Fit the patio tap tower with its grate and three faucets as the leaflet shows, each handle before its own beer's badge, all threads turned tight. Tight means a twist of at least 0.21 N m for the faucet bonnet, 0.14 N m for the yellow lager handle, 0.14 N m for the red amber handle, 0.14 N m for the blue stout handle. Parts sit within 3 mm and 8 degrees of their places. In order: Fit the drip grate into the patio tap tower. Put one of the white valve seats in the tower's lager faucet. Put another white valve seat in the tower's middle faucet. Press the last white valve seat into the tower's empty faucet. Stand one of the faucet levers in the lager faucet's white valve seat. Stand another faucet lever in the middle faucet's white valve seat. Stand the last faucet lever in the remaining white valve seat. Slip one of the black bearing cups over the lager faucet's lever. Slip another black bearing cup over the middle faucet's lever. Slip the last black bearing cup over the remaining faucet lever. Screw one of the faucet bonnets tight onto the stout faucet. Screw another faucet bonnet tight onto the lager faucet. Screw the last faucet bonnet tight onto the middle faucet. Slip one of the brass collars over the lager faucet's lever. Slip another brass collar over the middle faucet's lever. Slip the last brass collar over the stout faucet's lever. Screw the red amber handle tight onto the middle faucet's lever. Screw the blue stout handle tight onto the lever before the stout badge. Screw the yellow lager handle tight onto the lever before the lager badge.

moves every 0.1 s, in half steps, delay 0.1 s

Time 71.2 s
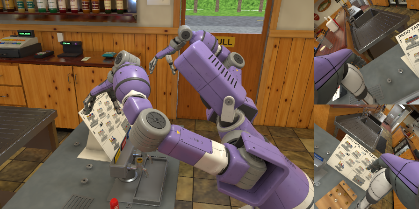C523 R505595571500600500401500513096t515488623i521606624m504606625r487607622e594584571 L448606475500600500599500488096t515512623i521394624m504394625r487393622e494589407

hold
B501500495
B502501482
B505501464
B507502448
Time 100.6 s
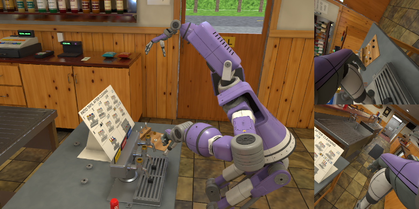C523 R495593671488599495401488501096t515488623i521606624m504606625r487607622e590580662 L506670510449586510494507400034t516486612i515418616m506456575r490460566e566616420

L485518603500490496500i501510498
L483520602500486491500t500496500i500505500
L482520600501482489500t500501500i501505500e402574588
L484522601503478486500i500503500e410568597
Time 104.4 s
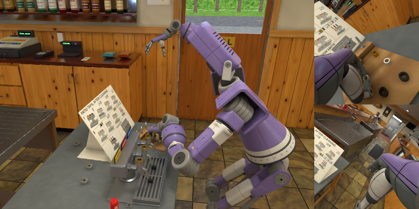C523 R495593671488599494401488501096t515488623i521606624m504606625r487607622e590580662 L496699572491599508571512430004t518467606i519441607m506456572r490460564e529667477

L500494500
L500490500m500500497r500500497e492490498
L500484500
L500476500m500500497r500499497
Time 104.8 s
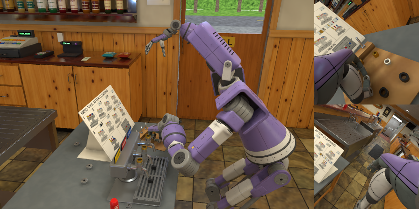C523 R495593671488599494401488501096t515488623i521606624m504606625r487607622e591580662 L496698572491599508571512430003t518467606i518441608m506456569r490460561e529667477

L500470500
L500478500
Lm500499498r500499499
hold
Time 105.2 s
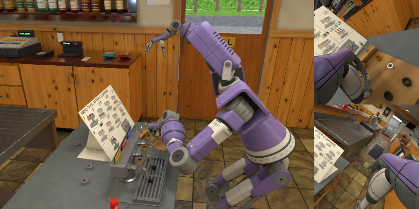C523 R495593671488599494401488501096t515488623i521606624m504606625r487607622e591580662 L496693572491599508571513430003t518467606i518441608m506456566r490459558e527665477

hold
L498474499
L497446496500498500500
L495414488500494500500
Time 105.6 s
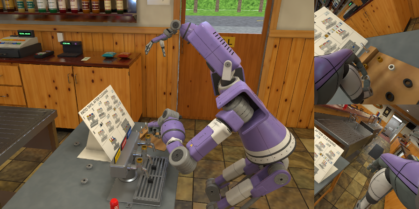C523 R495593671488599494401488501096t515488623i521606624m504606625r487607622e591580662 L495690572491599508571513431004t518467606i518441608m506455564r490458557e526664478

L489394478500490500500e464454503
L483388464498484499500e462446498
L477388446498478499500e466444491
L474402431499472497500e476450482
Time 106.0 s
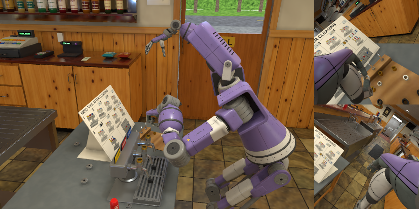C523 R495593671488599494401488501096t515488623i521606624m504606625r487607622e591580662 L493669566490599507577512437004t518467606i518441608m506455564r490458557e520656478

L470414417499464497500e483452473
L466428404497458496500
L466444395496456498500e498450446
L468456384496452498500e505436425
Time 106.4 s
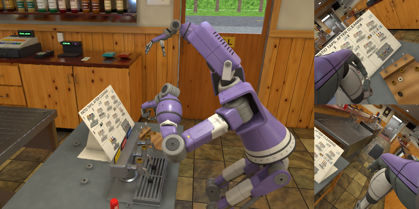C523 R495593671488599494401488501096t515488623i521606624m504606625r487607622e591580662 L487652549490599505590511458004t518467606i518441608m506455564r490458557e517647473

L471464379498450499500e515420410
L474476381499452497500e527430412
L478480378499450497500e536436417
L483486377498450495500e542452427
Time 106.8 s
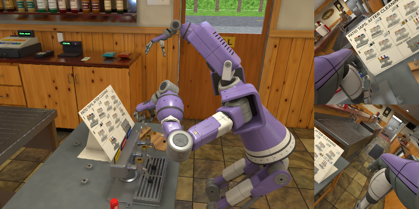C523 R495593671487599494401488501096t515488623i521606624m504606625r487607622e591580662 L481646524491600501599510491004t518467606i518441608m506455564r490458557e520633456

L487488374498450495500e548454428
L493492375499450497500e552464438
L496492375499450497500e554474443
L502494380499452497500e554482452
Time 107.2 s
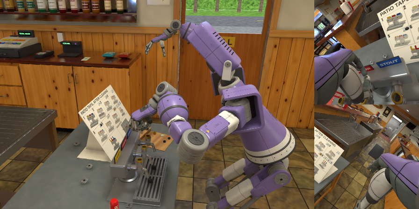C523 R495593671487599494401488501096t515488623i521606624m504606625r487607622e590580662 L479643498493600498596507527004t518467606i518441608m506455564r490458557e530623441

L504498384499452497500
L506498410499462497500
L504500434499472497500
L503500465500484500500
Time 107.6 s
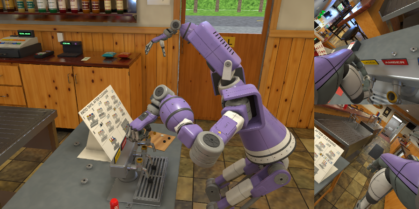C523 R495593671488599494401488501096t515488623i521606624m504606625r487607622e591580662 L480643477496600497584505554004t518467606i518441608m506455564r490458557e540621432

hold
hold
L500500500
L501502498
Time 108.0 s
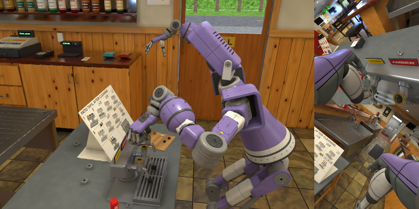C523 R495593671488599494401488501096t515488623i521606624m504606625r487607622e591580662 L480643474496600496581505558004t518467606i518441608m506455564r490458557e542620431

L502512488498496499500
L504522477500492500500
L506532469501488498500
L507534467501486498500
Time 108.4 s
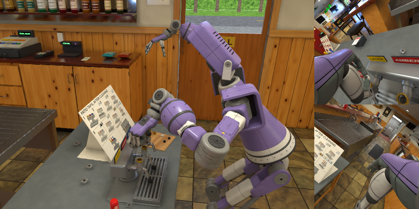C523 R495593671488599494401488501096t515488623i521606624m504606625r487607622e591580662 L481646471497600496579505561004t518467606i518441608m506455564r490458557e544620430

L506532469500486500500
L505526473500488500500
L503514486
L501504494
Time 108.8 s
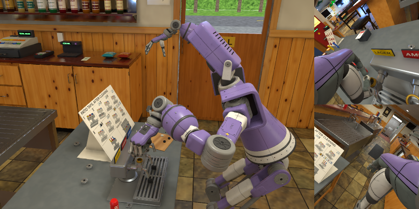C523 R495593671488599494401488501096t515488623i521606624m504606625r487607622e591580662 L482652465498600496573504568004t518467606i518441608m506455564r490458557e548621427

hold
hold
L497512501i500504499
L497522501t500498498i500503499m500500501r500500501
L497522501m500500502
